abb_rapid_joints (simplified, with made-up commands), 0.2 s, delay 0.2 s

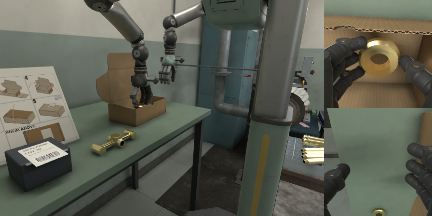R joints 90 45 -115 111 -67 -8 63, 455 -228 164, 0 0 -100, -2 100 0, 75, tips 0 -47 145, 23 45 147, 0 45 146, -23 45 146. L joints 74 17 -107 94 -69 -16 76, 440 54 83, -1 1 -100, -1 100 1, 53, tips 0 37 145, 23 -23 147, 0 -33 146, -23 -25 146. Torso joints 887. Base. Camera -155 791 336, 52 -81 -28, -84 -55 2
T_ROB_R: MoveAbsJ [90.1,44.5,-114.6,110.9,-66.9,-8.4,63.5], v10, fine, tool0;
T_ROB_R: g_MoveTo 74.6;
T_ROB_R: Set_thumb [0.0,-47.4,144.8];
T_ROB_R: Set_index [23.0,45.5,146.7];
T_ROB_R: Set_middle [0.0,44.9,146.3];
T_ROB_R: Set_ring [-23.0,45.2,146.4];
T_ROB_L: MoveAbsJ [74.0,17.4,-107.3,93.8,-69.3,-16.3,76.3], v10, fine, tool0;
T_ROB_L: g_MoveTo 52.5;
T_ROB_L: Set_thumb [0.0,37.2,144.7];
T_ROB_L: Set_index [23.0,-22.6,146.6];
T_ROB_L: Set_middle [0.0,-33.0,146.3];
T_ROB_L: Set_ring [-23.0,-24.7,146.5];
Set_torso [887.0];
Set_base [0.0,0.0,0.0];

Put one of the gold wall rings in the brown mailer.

T_ROB_R: g_MoveTo 74.1;
T_ROB_R: Set_thumb [0.0,-46.4,144.7];
T_ROB_R: Set_index [23.0,45.4,146.7];
T_ROB_R: Set_middle [0.0,45.5,146.3];
T_ROB_L: MoveAbsJ [68.6,15.7,-109.7,86.1,-63.2,-18.7,70.3], v200, fine, tool0;
T_ROB_L: g_MoveTo 37.7;
T_ROB_L: Set_thumb [0.0,28.9,143.1];
T_ROB_L: Set_index [23.0,-18.7,145.3];
T_ROB_L: Set_middle [0.0,-28.8,145.7];
T_ROB_L: Set_ring [-23.0,-19.8,145.5];
Set_base [0.1,0.1,0.0];
